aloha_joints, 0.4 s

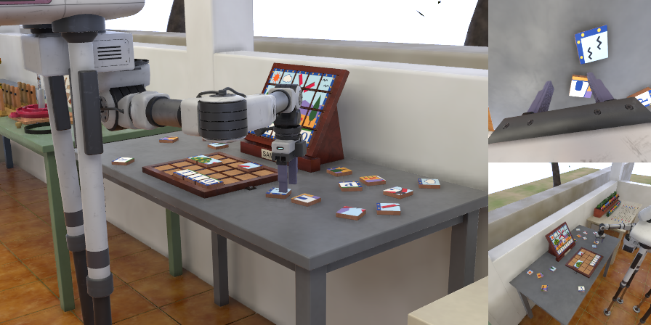R joints 82 92 -91 125 -89 87 -85, 614 -136 53, 1 0 -100, 80 61 1, 65. Torso joints 595. Base. Camera -234 -1415 512, 47 84 -25, 87 -50 -3
[1.440, 1.612, -1.590, 2.174, -1.549, 1.524, -1.489, 0.59, 0.595, 0.000, 0.000, 0.000]

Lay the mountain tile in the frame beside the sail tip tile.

[1.440, 1.613, -1.589, 2.177, -1.548, 1.524, -1.487, 0.59, 0.595, 0.076, -0.063, -0.106]
